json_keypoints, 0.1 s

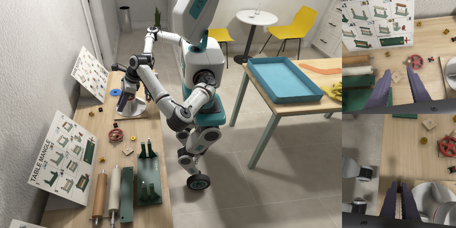R 363 22 926, 1 42 -91, 100 -3 0, 11. L 480 300 1110, 44 6 -90, 13 -99 0, 38. Base. Camera 269 1071 1791, -4 -72 -69, -100 5 1
{"right": {"points": [360.8, -28.1, 1034.4, 347.2, 23.0, 925.6, 377.9, 21.9, 925.6]}, "left": {"points": [427.5, 293.2, 1218.2, 483.6, 271.6, 1110.4, 475.9, 328.8, 1110.4]}, "base": [0.0, 0.0, 0.000]}

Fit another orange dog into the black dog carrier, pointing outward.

{"right": {"points": [374.5, -31.6, 1094.2, 365.0, 19.1, 985.4, 385.2, 18.9, 985.4]}, "left": {"points": [427.5, 293.3, 1218.2, 483.5, 271.7, 1110.4, 475.9, 328.9, 1110.4]}}
